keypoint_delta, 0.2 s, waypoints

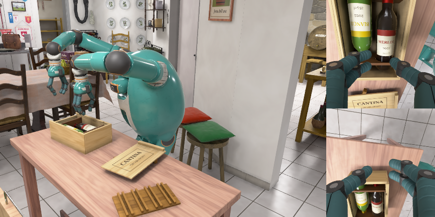R -563 402 1407, 0 100 2, 55 -1 83, 28, tips 0 -23 146, 12 22 146, -12 22 147. L -362 435 1212, 4 100 5, 59 -7 81, 31, tips 0 25 145, 12 -23 147, -12 -24 147. Base. Camera 1441, 1 33 95, 100 -3 0

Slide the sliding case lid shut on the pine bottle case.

R500500500498501497503500504t500500500i500500500m500500500 L494495490492502496503500500t500500501i500500500m500500499 B500500500
